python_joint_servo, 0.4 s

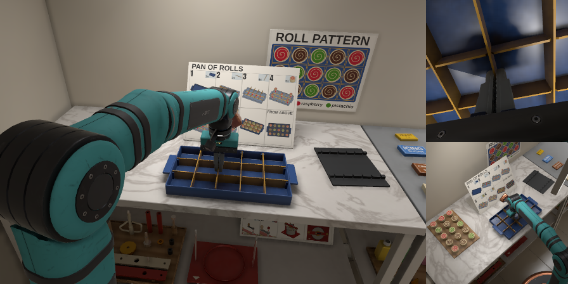R joints 19 0 107 0 71 -16, 621 -187 37, 2 0 -100, 5 100 0, 2. Base. Camera -149 -205 599, 85 4 -52, 6 -100 2
arm.servo_j([0.324, 0.004, 1.872, 0.006, 1.247, -0.274])
arm.gripper.move(0.002)
base.move(0.000, 0.000, 0.000)

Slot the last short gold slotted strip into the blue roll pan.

arm.servo_j([0.321, 0.014, 1.878, 0.002, 1.245, -0.270])
arm.gripper.move(0.017)
